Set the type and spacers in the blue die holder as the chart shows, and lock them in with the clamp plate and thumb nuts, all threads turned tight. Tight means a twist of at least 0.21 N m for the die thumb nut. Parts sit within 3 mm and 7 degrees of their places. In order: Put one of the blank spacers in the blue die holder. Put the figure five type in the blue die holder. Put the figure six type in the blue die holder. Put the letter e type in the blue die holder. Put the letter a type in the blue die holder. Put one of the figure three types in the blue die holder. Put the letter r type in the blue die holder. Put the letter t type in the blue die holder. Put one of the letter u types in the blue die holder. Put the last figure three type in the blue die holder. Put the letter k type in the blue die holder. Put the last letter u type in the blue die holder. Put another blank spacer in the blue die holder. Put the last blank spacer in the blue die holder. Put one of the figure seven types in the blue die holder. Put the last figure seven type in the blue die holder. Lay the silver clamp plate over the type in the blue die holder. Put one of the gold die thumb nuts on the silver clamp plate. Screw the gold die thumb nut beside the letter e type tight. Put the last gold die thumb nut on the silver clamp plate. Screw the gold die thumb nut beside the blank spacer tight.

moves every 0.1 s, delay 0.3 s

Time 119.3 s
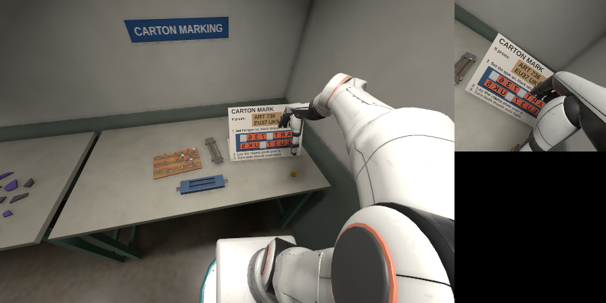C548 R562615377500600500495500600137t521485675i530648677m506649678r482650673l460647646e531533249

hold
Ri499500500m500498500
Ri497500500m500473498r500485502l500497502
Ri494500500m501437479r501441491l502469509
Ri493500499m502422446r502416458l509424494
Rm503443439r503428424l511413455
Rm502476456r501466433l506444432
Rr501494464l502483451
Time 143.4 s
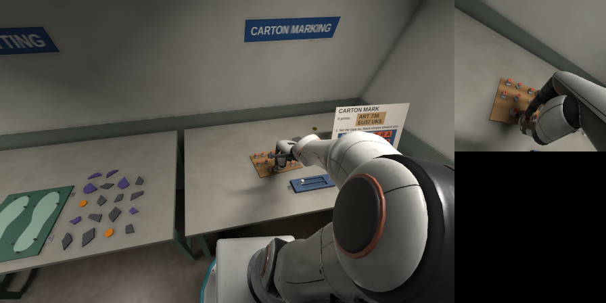C547 R561657370499600501509499600002t521549676i523579678m509564590r486560580l469559572e535532258

R513500494500512499500
R513500494499512499500
R512500494499511499500
R513500493499512499500
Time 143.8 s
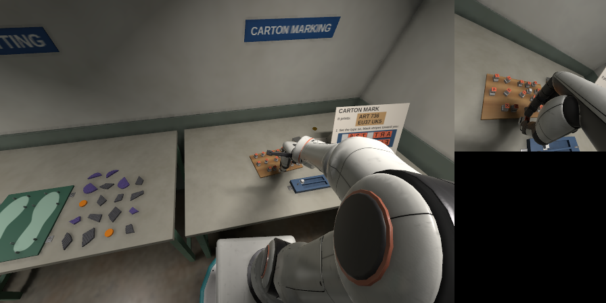C548 R566656368499600501528499596002t521549676i523579678m509564589r485561579l469559572e534532255

R515499492499515499500
R517499492499516499500
R517499492499516498500
R519500491499520498500
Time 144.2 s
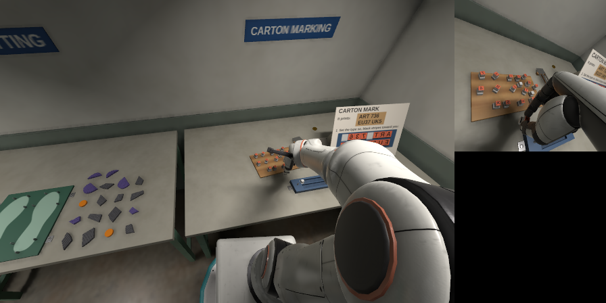C547 R572656365499600501548499588002t521549676i523579678m509564589r485561579l469559572e534532253

R524501489500526499500
R528502487500530499500
R529504486499531499500
R527506487499531499500
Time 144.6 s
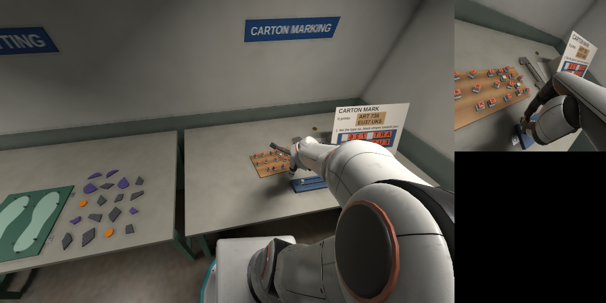C547 R578657362499600501568500574002t521549676i523579678m509564589r485561579l469559572e534532254

R523508488498529499500t502510497i501491497
R517509491498523498500
R510509495499516498500
R505508498499509499500
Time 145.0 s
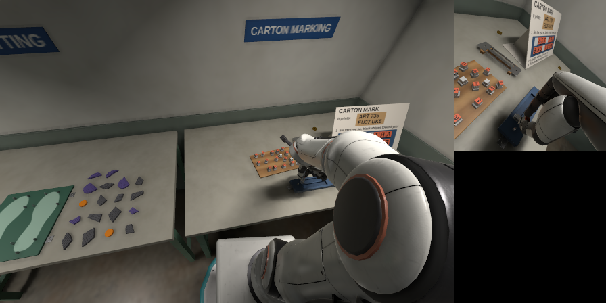C547 R590658356499600502593500536002t521549676i523579678m509564589r485561579l469559572e536531260

R502504499
hold
hold
hold
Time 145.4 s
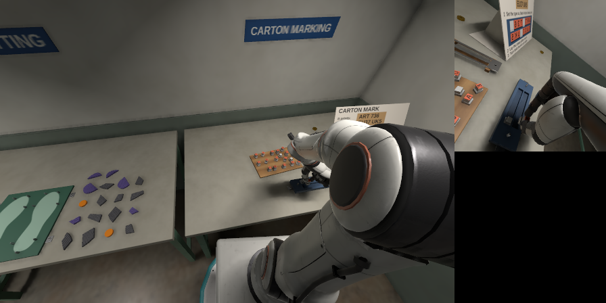C548 R596662354500600501599500510001t522549676i523579678m509564589r485561579l469559572e539532269

R500501500
R500503501499499500500
R500504501
R500505501500498500500
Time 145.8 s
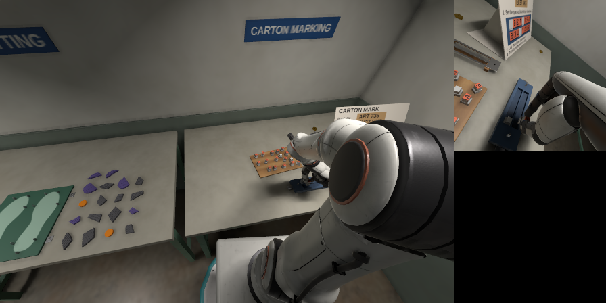C548 R596662354500600500599500510001t522549676i523579678m509564589r485561579l469559572e539532269

R500505501
R500505501500499500500
R500505501
R500505500
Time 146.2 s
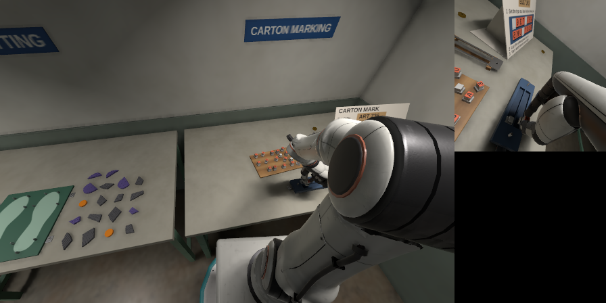C548 R595664354500600500599500513001t522549676i523579678m509564589r485561579l469559572e540532271

R500505499
R500505499
R500504500
R500503500
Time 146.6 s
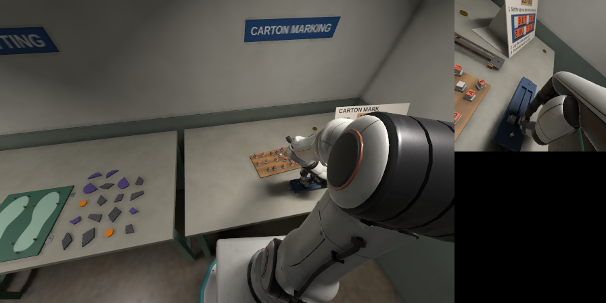C548 R595667355500600500599500513001t522549676i523579678m509564589r485561579l469559572e540532273

R501503499
R502504498
R502504499
R500504500
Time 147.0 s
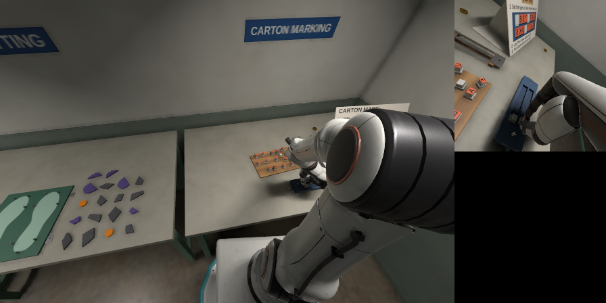C548 R596669355500600500599500513001t522549676i523579678m509564589r485561579l469559572e541532274

R499503500
R499502500
R498501499
R497500499
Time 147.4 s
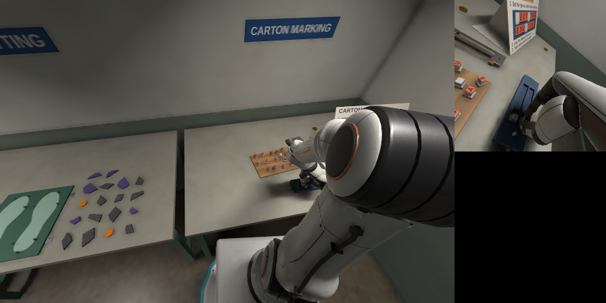C548 R596671354500600500599500513001t522549676i523579678m509564589r485561579l469559572e541533276

R498500499
R500501500
hold
Rt501509497i501492497
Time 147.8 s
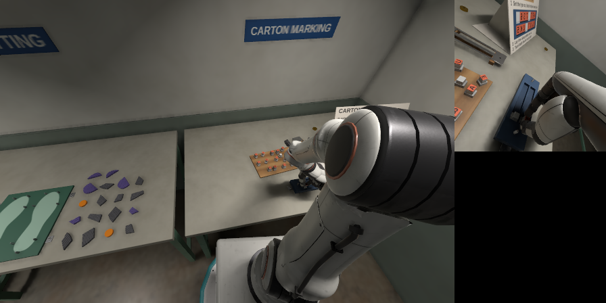C548 R595671354500600500599500513001t522549676i523579678m509564589r485561579l469559572e541533276

Rt500504499i500496499
Rt500499500i501500500
Ri500501500
Rt500498500i500501500
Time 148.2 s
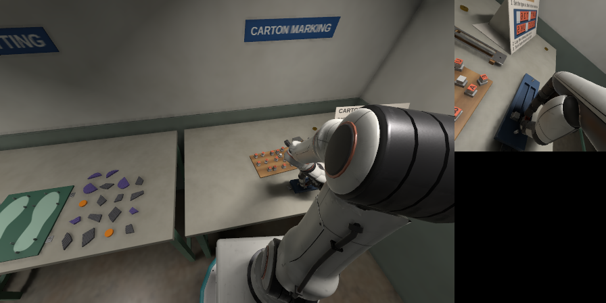C548 R595672354500600500599500513002t522549676i523580678m509564589r485561579l469559572e542533277

Rt500498500i499502500
Rt500498500i499502500
Ri500502500
Ri500504500m500499506r500498505l501498505
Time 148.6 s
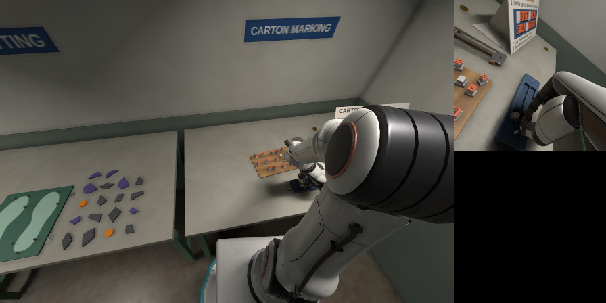C548 R595672354500600500599500513005t522547676i523581678m509564589r485561579l469559572e541533277

Rt500501500r501498505l500498505
Ri499503500m500498511r501497510l500497508
Rm499500506l500499505
Rm499501506r499500505l501500504
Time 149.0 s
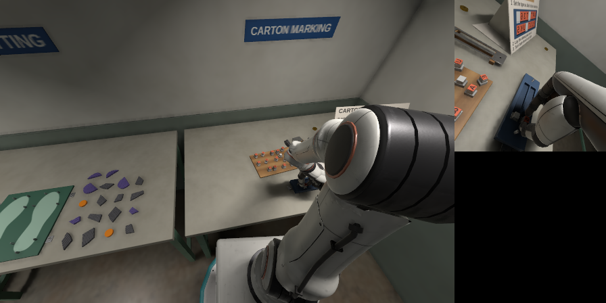C548 R595672354500600500599500513007t522546676i523584678m509563592r485560582l469558574e542533277

Rm500500503r499500503l501500502
Rm500500503r500500503l501500502
Rm500500503l500500502
R500495499m500500503r500499502l501500502
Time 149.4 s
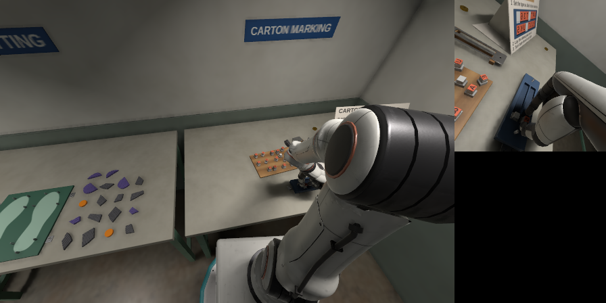C548 R595672354500600500599500513007t522546676i522587678m509563601r486558590l469557581e542533277

R500488499t500499500i500501500
R499481506500508500500t499493500i499506500l501499501
R497476515500518500500t499488500i499512500l500499501
R495478525500526500500t500488500i500512500
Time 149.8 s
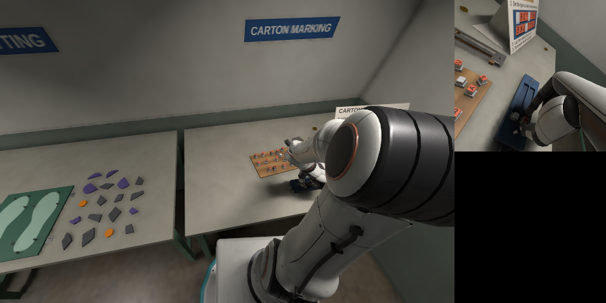C548 R595670354500600500599500513007t522546676i522587678m509562605r486557593l470556583e541533276

R493483532500532501500i500508500
R492489536499534501500
R492493537499533501500
R492496538499533501500
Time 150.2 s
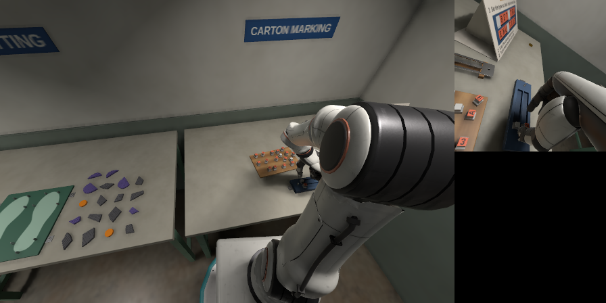C547 R594661362501600501598499482024t521535677i522598678m509562605r486557594l469555584e541533280

R492498538500533501500
R491500539500534501500
R492502537500532501500
R493505534500531500500
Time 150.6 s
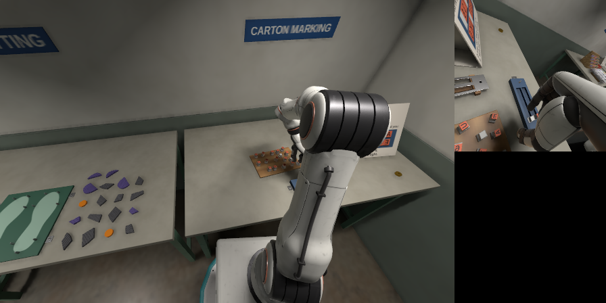C548 R590657378501600500577499436027t521533676i522599678m509562605r486557594l469555585e545542303

R494507532501530500500
R494509531501529501500
R495511528501527501500
R496513522501524501500
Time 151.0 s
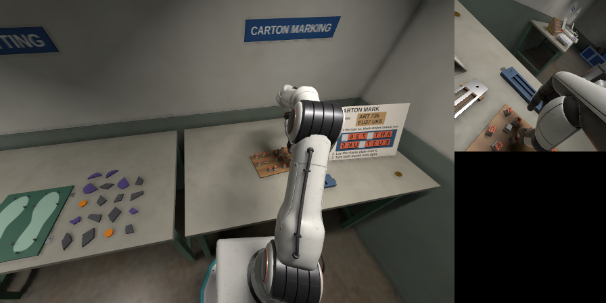C548 R586658394501600498537498407027t521533676i522599678m509562605r486557594l469555585e549559325

R498513514501518501500
R499511508501511501500
hold
hold
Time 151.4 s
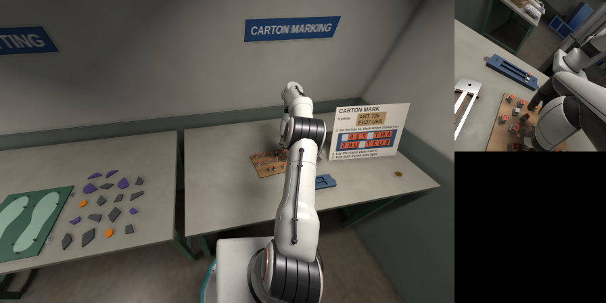C548 R584664405500600497497497400027t521533676i522599678m509562605r486557594l469555585e556583340

hold
R500499500501500500500
Rt500502500i500497500
R503500500t500508500i500492500
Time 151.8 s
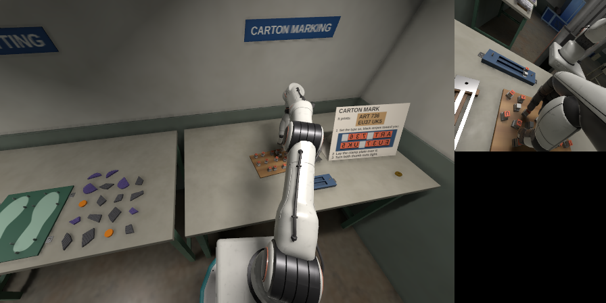C548 R584665406499600498493498400027t521533676i522599678m509562605r486557594l469555585e557586341

R506501501501501499500t500504500i500496500
R505502501t500505500i500495499m500500499r500501499l501500499
R502502501i500496500m499500500r500501500l501500500
R500502500t500504500i500495500
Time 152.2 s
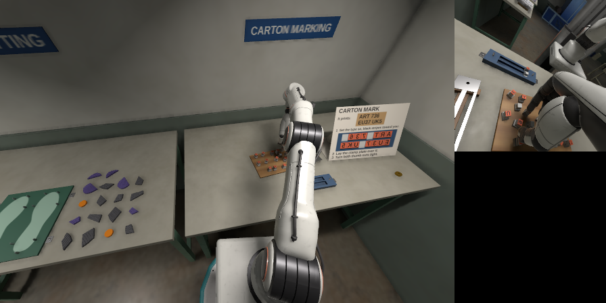C548 R585666407500600499492499400019t522538676i522594678m509562605r486557594l469555585e558586342

R500502499t500504500i500496500m500500501r500500501
R500503498t500504500m500500501
R500506499t500502499i500496499m501500500r500500499
R500508499t499500500i499499500m500500501r500500499
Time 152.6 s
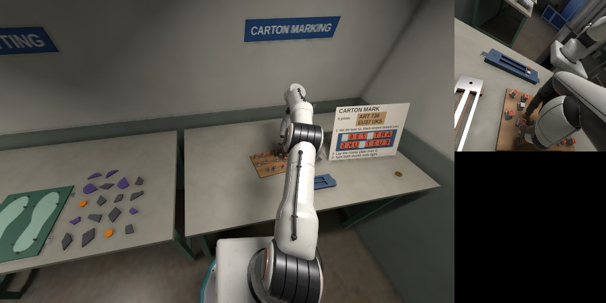C548 R586667407500600499492499400014t522541677i522590678m509562605r486557594l470555584e558587342

R499507499t500501500i500499500m499500500
R500505499t500505499i500496499m500500498r500500498l500500498
R500503499t500500501i500499500m499500500r500500501l500500501
R500501500t500499500m500500501r500500501l500500501
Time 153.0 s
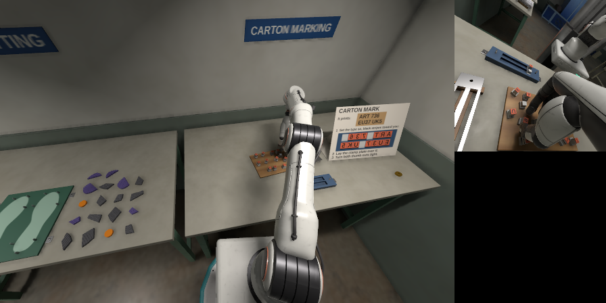C548 R586670407500600499492499400010t521543676i522588678m509562606r486557593l470555584e558588342

R500499501t500502500i500498500m500500499r500501500l501500500
Rt500504500i500498500m500500501r500500501l501500500
Rt500504500i500496500r500500501
Rt499504500i500497500m500500501r500500501l500500501
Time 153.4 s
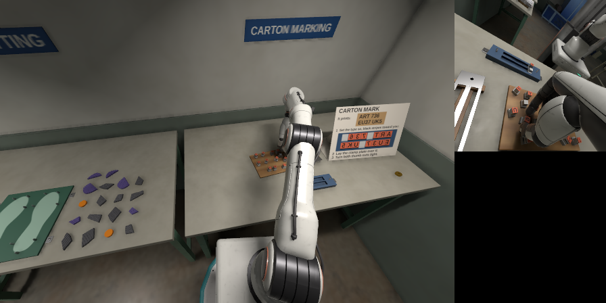C548 R586671408500600499492499400009t521544677i522586678m509562605r486557594l470555585e558589342

Rt500504500i501496500
Rt500504500i501496500
Rt500501499i500498499r500500499l500500499
Rt501505498i501494498m500500497r500500496l500501497
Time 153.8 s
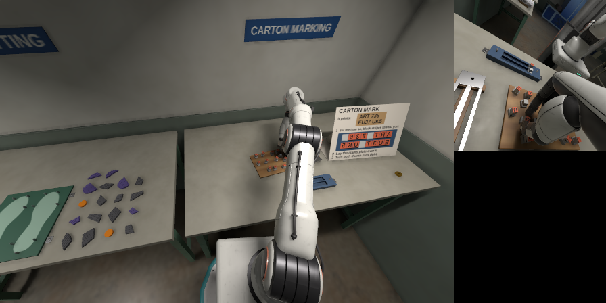C548 R586671408500600499492499400002t521549676i522582678m509562606r486557594l470555585e558589343

Rt501509497i501491497m500499495l501500496
R499494499r500500496l501501496
R499487499m500500495r500500496l501501496
R501479496500496500500t500505499m500500495r500500496
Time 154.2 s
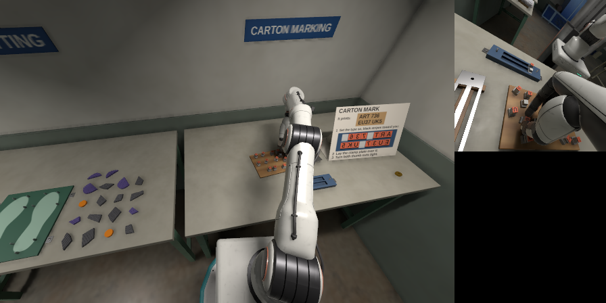C548 R586671408500600499492499400000t522550676i523581678m509562603r486557591l470556582e558589343

R502475492500490500500t500503499i500497499r500500496l501501497
R505477484500482499500t499495502i499506502m500500504r500500503l500499503
R504487485499484499500t499499502i499502502m500500508r500500507l500498507
R501495493499493500500
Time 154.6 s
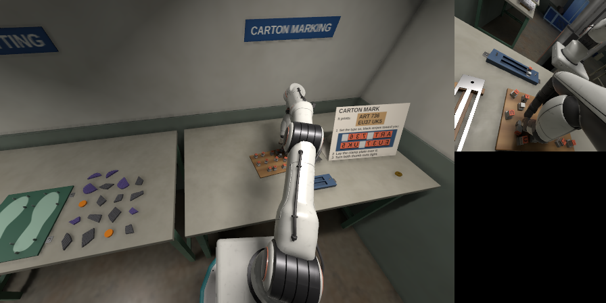C548 R586665407500600500497500400000t522556675i524575676m509562598r486557587l470557579e558587342

Rt500504501i500497501l500500503
R500500499t500505500i500496500
Rt501504499i501496499
Rt501508497i502491497m500500497r499500497l500500497
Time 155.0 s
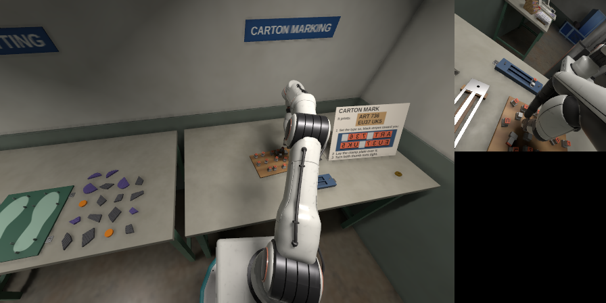C548 R587660403500600500514500401000t521555677i523577678m509561605r486557594l470555585e555575337

R500499499500497500500t501505498i501495498
R500498499500491500500t500493500i499507500m500500499r500500499l501500499
R499497500500484500500t500481501i498515500m500500502r500500502l501500502
R499497500501477500500t501481500i498524501m500500503r500500503
